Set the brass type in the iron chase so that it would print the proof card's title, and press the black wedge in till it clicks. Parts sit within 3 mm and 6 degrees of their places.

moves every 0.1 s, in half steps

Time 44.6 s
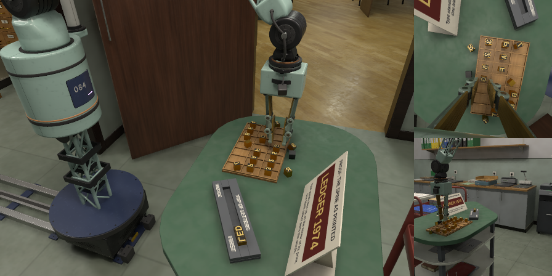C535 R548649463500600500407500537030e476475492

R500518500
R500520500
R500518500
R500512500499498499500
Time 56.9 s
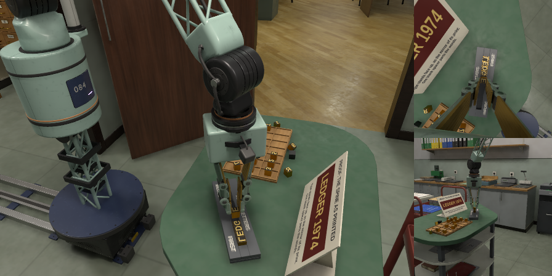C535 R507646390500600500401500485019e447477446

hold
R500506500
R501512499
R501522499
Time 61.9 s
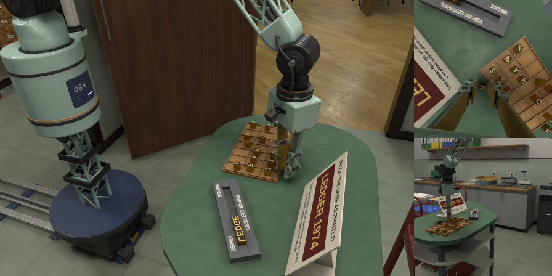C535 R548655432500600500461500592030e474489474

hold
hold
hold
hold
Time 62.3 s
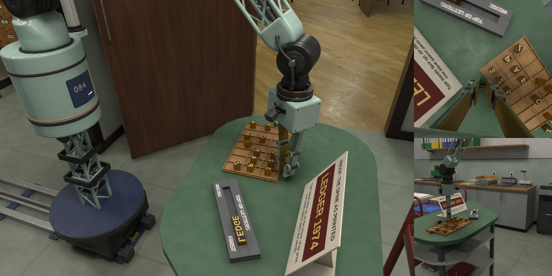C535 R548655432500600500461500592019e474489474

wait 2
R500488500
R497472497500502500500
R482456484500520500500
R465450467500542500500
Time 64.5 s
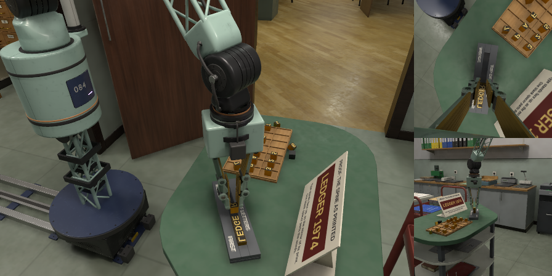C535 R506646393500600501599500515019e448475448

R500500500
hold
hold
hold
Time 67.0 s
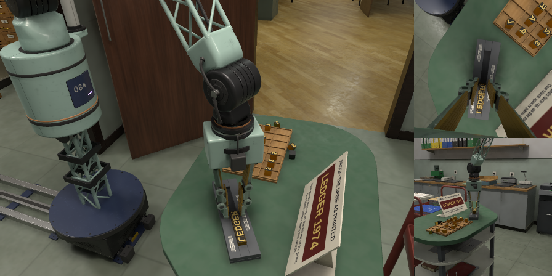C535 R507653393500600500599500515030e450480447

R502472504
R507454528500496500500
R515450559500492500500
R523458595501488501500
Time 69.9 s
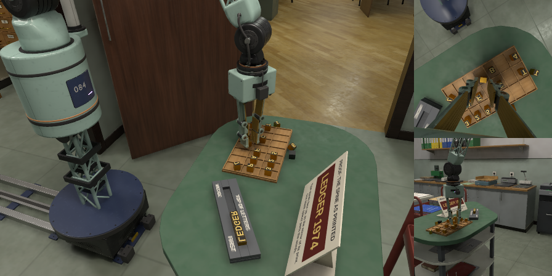C535 R526653468500600500587500549030e471467491

hold
hold
R500500500500498500470
hold
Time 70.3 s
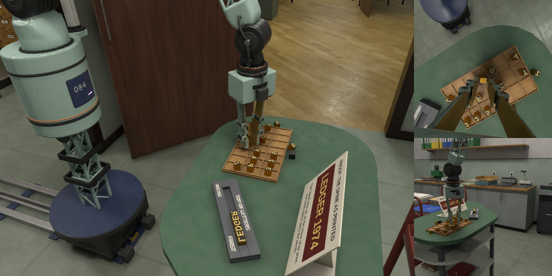C535 R526654468500600500587500549030e471467491

R500500500500500500500
hold
hold
hold
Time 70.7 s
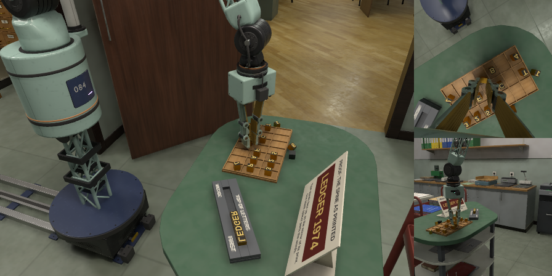C535 R526654468500600500587500549019e471467491

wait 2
R500488500
R500476497500496500500
R493460483500480500500
R489454467500462500500
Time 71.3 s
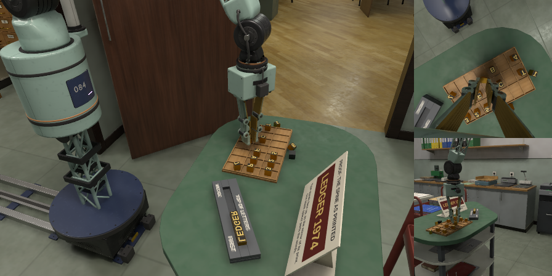C535 R526650467500600500586500552019e469464491

R486458450501446501500
R484470440501434501500
R483484434501428501500
R482486433500428500500
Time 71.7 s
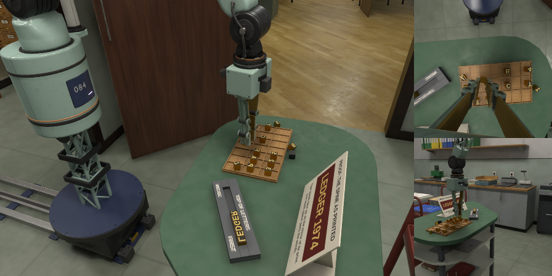C535 R522642455500600501550499586019e463460484

R482490433497428500500
R482492433497426500500
R482492433497426500500
R480496435499426499500
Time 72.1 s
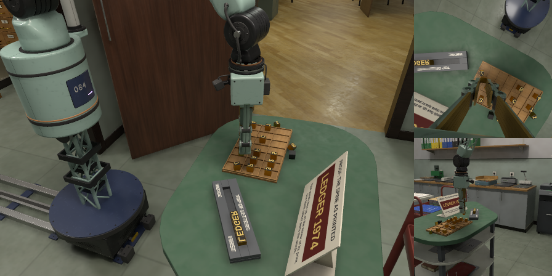C535 R518640440500600501498499600019e459460476

R480498435499426499500
R482500433497426500500
R482500433497426500500
R480502435497426500500
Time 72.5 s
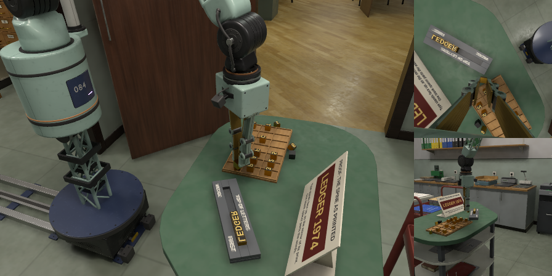C535 R514640426500600501446499584019e455462468

R480504435499426499500
R482506433499426499500
R482506433497426500500
R482508436497426500500
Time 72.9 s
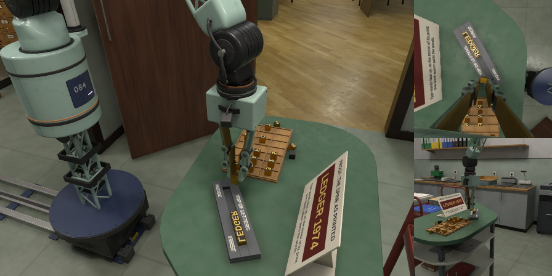C535 R510641412500600501409500542019e451466459

R483512437497428500500
R484516440499434499500
R486516450499444499500
R489516467499464499500
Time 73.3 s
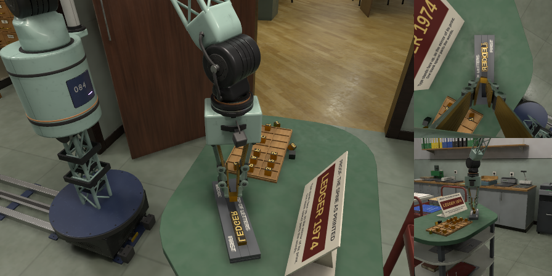C535 R506644400500600501400500495019e448471451

R496514483497480500500
R498508493
R500502497497496500500
hold
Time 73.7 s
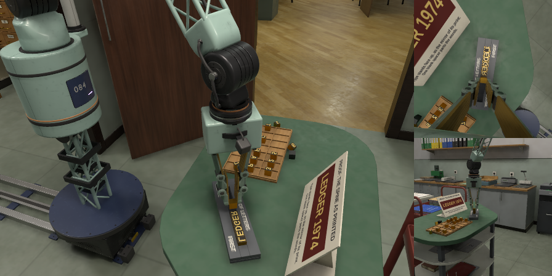C535 R506646397500600500401500485019e448473450

hold
hold
R500504500
R500512500
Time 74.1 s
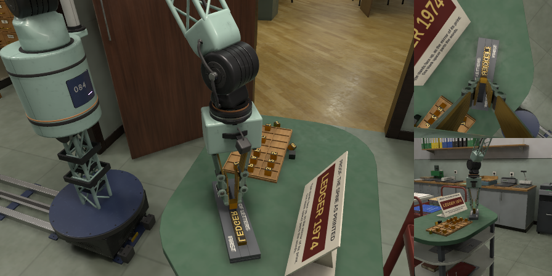C535 R506647397500600500401500485019e448473450

R500520500
R500524500
R500524500
R500520497
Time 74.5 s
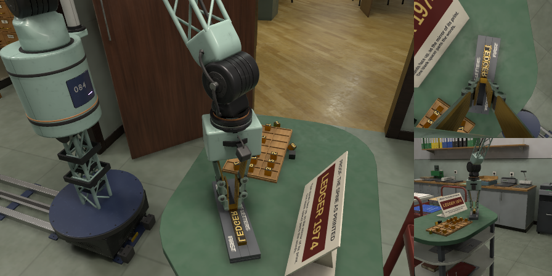C535 R506652397500600500401500485019e450477449

R500514497
R501510496
hold
hold
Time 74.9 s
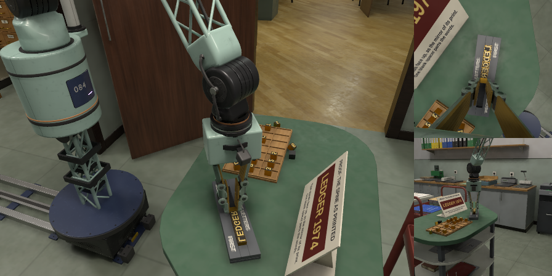C535 R506653397500600500401500485019e450479448

R500502500500500500511
hold
hold
hold
hold
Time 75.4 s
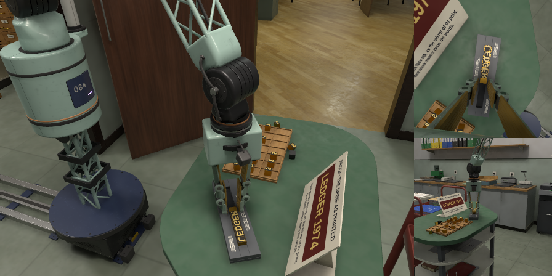C535 R506654397500600500401500485030e450479448

hold
R500488500
R502474504500502500500
R513458525500510500500
R524454551500520500500
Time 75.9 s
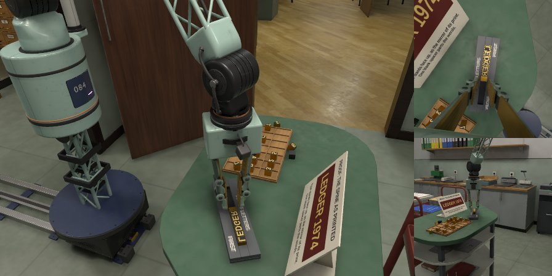C535 R507649399500600500401500488030e450475450

R536462583500530500500
R546472602500538500500
R551484615501542501500
R552488616501544501500
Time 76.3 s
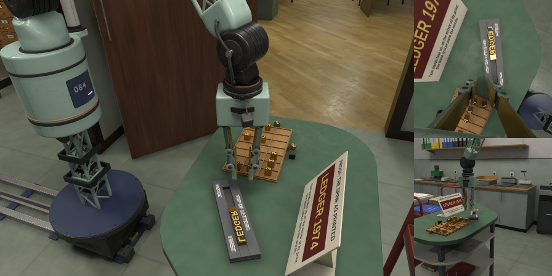C535 R516642419501600499401501515030e455466464

R551494615501544501500
R551496615503544500500
R552500616503544500500
R552500616503542500500
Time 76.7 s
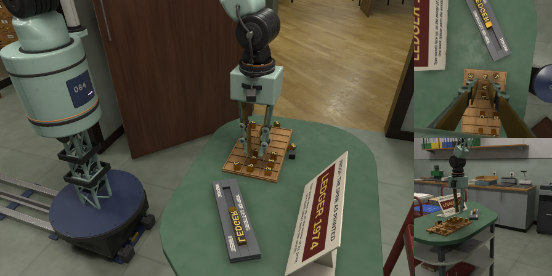C535 R526641440500600499409501543030e464464480

R551504615503542500500
R551506615503544500500
R551508615503544500500
R551510615503542500500
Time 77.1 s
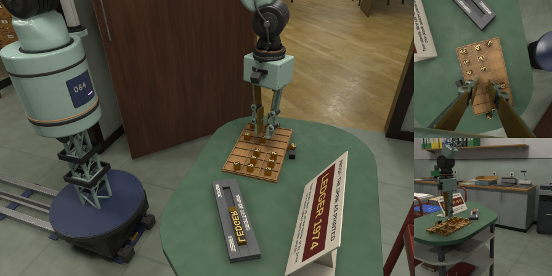C535 R538643468500600498431501572030e472464496

R551512615504542498500
R551516612504542498500
R544520598501538499500
R536520580501530499500
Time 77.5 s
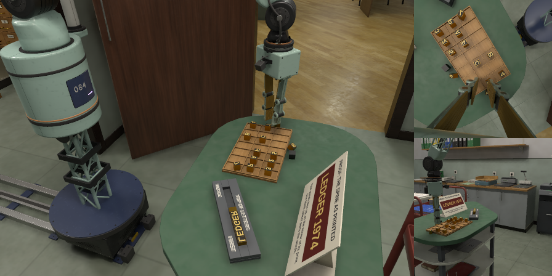C535 R548646491499600499456501590030e479468511

R523518552503520497500
R514516526503510497500
R505510510
R502506504
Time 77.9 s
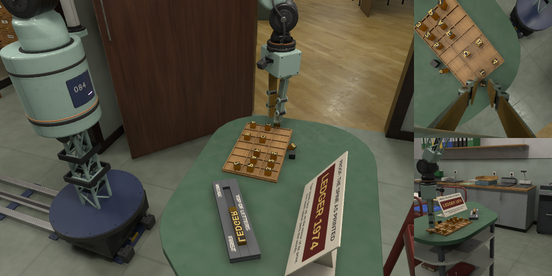C535 R552649498499600499465501594030e482471516

hold
hold
hold
hold
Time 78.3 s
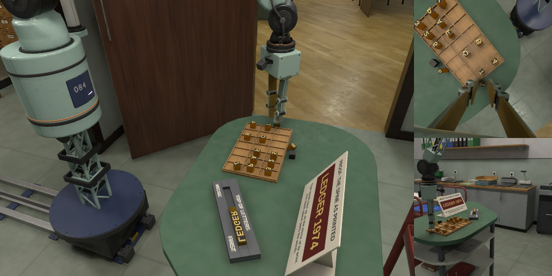C535 R552649499500600499465500594030e482471515

R501506501
R500512500
R500522500
R500528500
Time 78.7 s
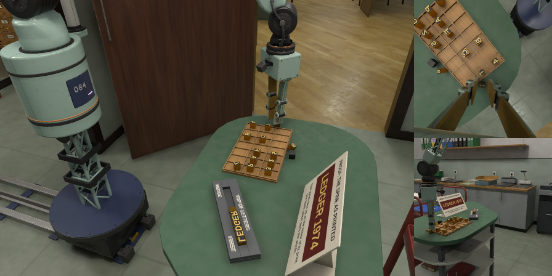C535 R552651499500600500464500593030e483473515

R500524500
R500516500
hold
R500504500
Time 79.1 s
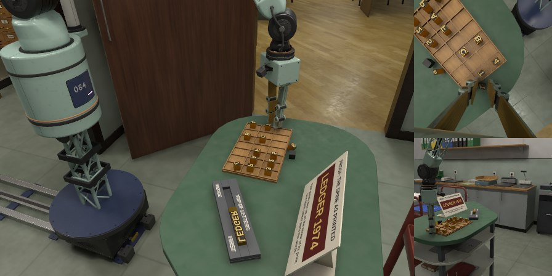C535 R552655499500600500464500593030e484476515

hold
R500500500500500500470
R500500500
hold
hold
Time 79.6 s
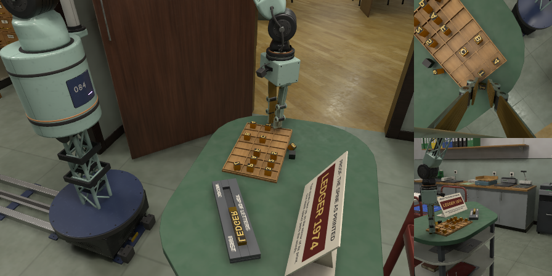C535 R552655499500600500464500593021e484476515

hold
hold
hold
hold
R500488500
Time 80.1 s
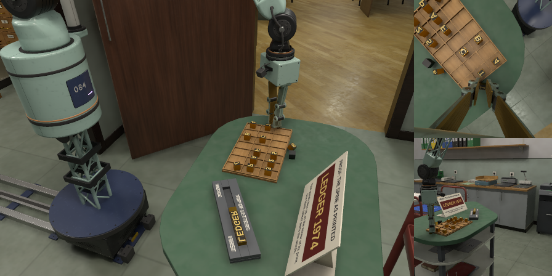C535 R552655499500600500464500593019e484476515

R499472499500502500500
R491450484500510500500
R482438463501520501500
R469438430501536501500
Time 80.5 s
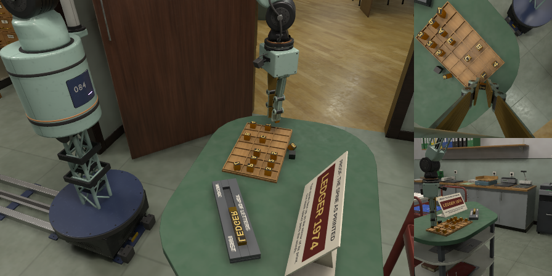C535 R550646495501600499472501596019e480468513

R456452405501548501500
R447468391501556501500
R447476388501558501500
R447484388500558503500
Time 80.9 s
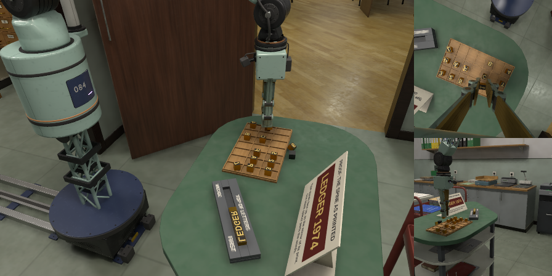C535 R540638474501600501510499599019e471461499

R446488386497558503500
R446492386497560503500
R446494386499560501500
R446498386499558501500
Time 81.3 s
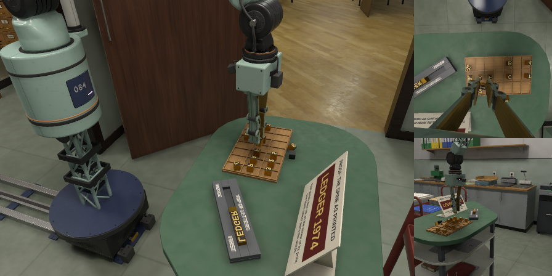C535 R528636449500600501552499585019e463460483

R448502387497558500500
R447506388496560502500
R445510387497560503500
R445514387499558501500
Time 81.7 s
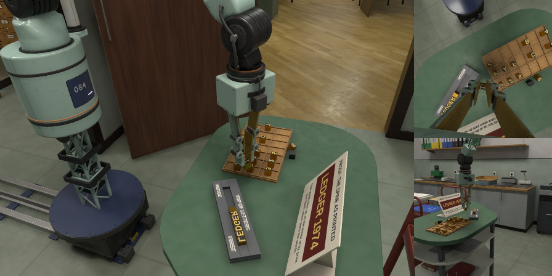C535 R515638422500600502587499550019e455462468

R448520390497556500500
R455526406497550500500
R464528426496540502500
R477530453496524502500
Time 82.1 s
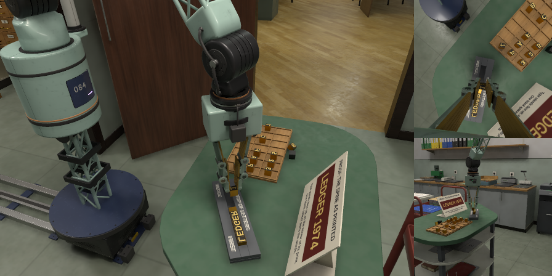C535 R506643404500600502598500518019e449468454

R490522475494512500500
R497512492
R499506499497500500500
hold
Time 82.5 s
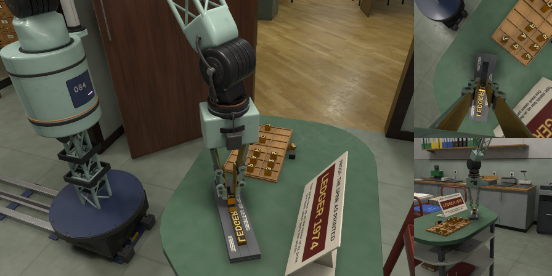C535 R505646401500600500599500515019e448471452

R501502501500500500500
R501500501
hold
hold
R500506500
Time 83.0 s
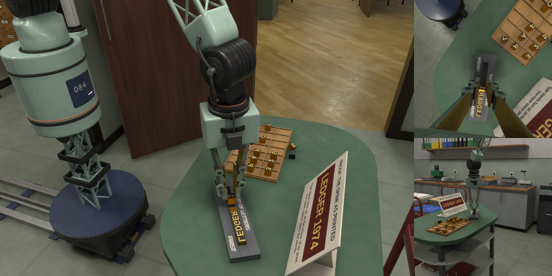C535 R505646402500600500599500515019e449471452

R500512500
R500520500
R500524500
R501524499
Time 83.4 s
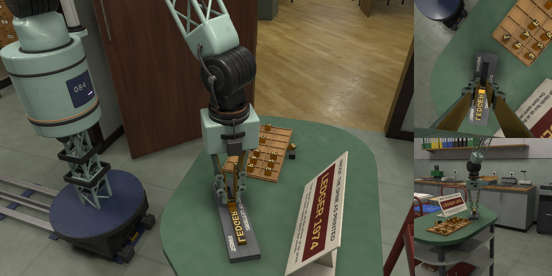C535 R505650402500600500599500515019e450474451

R501518499
R500514497
R500512497
hold
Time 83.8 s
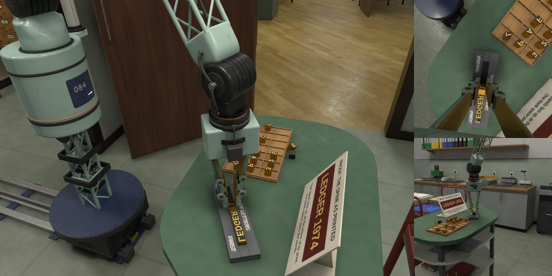C535 R505653401500600500599500515019e450476450

hold
R500502500500500500511
hold
hold
hold
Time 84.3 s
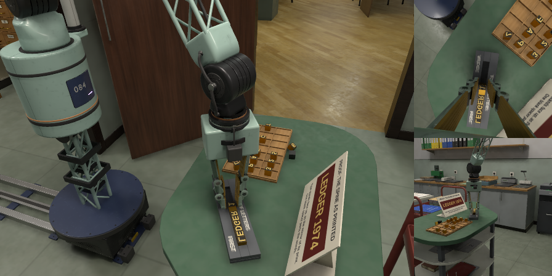C535 R505653401500600500599500515030e450476450

hold
R500500500
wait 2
R500488500500500500496
R503474503
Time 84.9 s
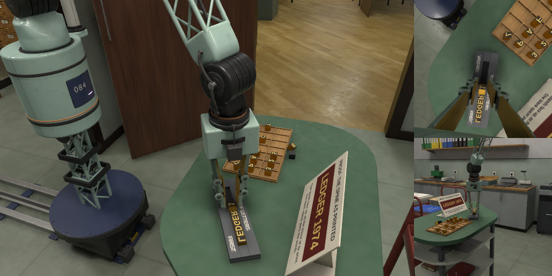C535 R505652401500600500599500515030e450476450

R515458519503496500500
R532454539504492501500
R555458565507486504500
R572470585510480504500
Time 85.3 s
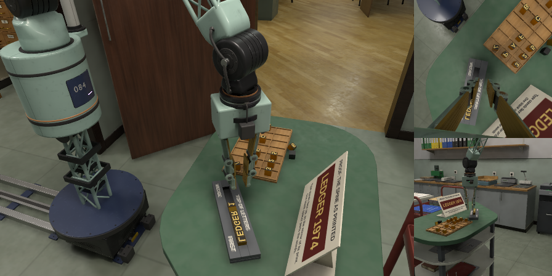C535 R514643411500600503597500522026e452470456

R582484594513478503500
R582492597513478503500
R584498596513478503500
R584504598513478503500
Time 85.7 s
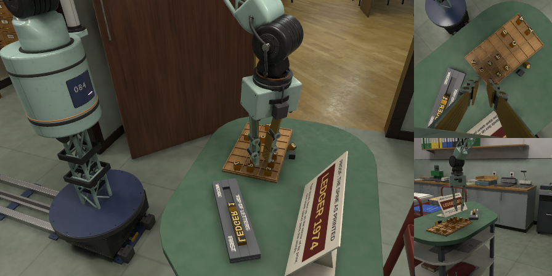C535 R531641431495599510593501538026e463474467

R582506597513478503500
R582512597513478503500
R584516596513480503500
R579520594512480505500
